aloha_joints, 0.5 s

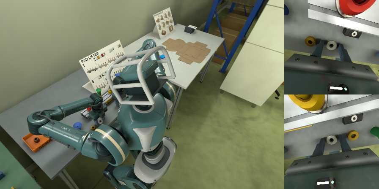R joints -57 144 44 131 -84 55 -100, 331 -161 834, 0 0 -100, 3 -100 0, 46. L joints 98 23 -106 121 -91 75 -82, 325 41 834, 0 0 -100, 2 -100 0, 47. Torso joints 309. Base. Camera -224 419 1734, 38 -60 -71, -80 -59 7
[1.710, 0.399, -1.853, 2.114, -1.580, 1.307, -1.426, 0.43, -0.999, 2.505, 0.771, 2.281, -1.475, 0.966, -1.743, 0.42, 0.309, 0.000, 0.000, 0.000]

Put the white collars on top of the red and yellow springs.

[1.710, 0.399, -1.853, 2.114, -1.580, 1.307, -1.425, 0.02, -0.998, 2.505, 0.771, 2.281, -1.475, 0.966, -1.743, 0.01, 0.309, 0.000, 0.000, 0.000]
